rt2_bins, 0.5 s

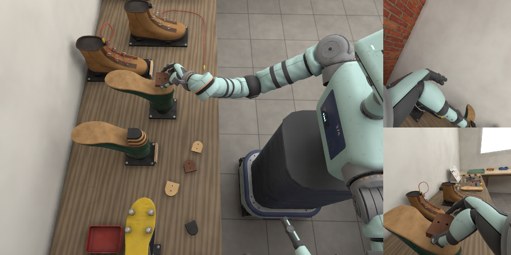R 650 -202 244, 78 0 -63, 0 -100 0, 34, tips 13 6 105, 13 68 105, 5 37 53. L 398 333 509, 63 -75 -18, -76 -65 2, 81, tips 13 10 103, 18 -89 104, 3 -89 105. Camera 542 336 1052, 0 -39 -92, -100 -1 0

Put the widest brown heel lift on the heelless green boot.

0 128 128 123 128 128 128 194 128 128 128 128 128 128 128 128 128 128 128 128 128 128 128 0 128 128 128 128 128 128 128 128 128
